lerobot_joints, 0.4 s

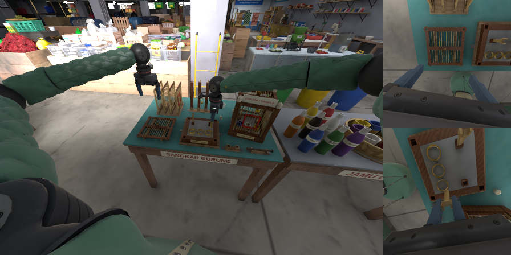R joints 104 11 -113 91 -76 70 -28, 762 135 903, -1 0 -100, 98 22 -1, 22. L joints 90 75 -81 111 93 -98 37, 675 491 1031, 0 0 -100, 0 -100 0, 110. Torso joints 618. Base. Head 21 42. Camera 141 36 1383, 69 26 -67, 35 -93 0
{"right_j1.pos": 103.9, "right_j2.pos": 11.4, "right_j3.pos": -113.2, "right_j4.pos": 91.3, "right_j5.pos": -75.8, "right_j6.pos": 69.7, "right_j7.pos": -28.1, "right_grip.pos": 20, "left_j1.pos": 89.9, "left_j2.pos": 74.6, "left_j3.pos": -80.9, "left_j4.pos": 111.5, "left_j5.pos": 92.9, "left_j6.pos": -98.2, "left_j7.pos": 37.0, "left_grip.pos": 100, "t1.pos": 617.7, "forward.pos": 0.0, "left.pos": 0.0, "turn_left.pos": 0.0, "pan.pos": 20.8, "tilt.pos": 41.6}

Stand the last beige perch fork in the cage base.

{"right_j1.pos": 101.3, "right_j2.pos": 7.5, "right_j3.pos": -112.7, "right_j4.pos": 80.4, "right_j5.pos": -74.9, "right_j6.pos": 70.8, "right_j7.pos": -34.5, "right_grip.pos": 0, "left_j1.pos": 90.0, "left_j2.pos": 74.7, "left_j3.pos": -80.9, "left_j4.pos": 111.7, "left_j5.pos": 92.9, "left_j6.pos": -98.2, "left_j7.pos": 37.2, "left_grip.pos": 100, "t1.pos": 617.8, "forward.pos": 0.0, "left.pos": 0.1, "turn_left.pos": 0.0, "pan.pos": 20.8, "tilt.pos": 41.6}
